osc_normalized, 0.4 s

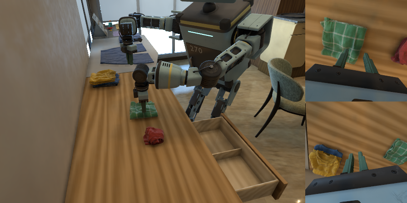R 427 -329 991, 0 0 -100, -8 100 0, 15. L 578 -4 873, -5 -9 -99, 52 85 -10, 46. Base. Camera 1055 674 1445, -52 -65 -55, -77 64 -4

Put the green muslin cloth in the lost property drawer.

[0.000, 0.000, 0.000, 0.000, 0.000, 0.000, 0.73, -0.003, -0.004, -0.081, 0.000, 0.000, -0.007, 0.17, 0.000, 0.000, 0.000]
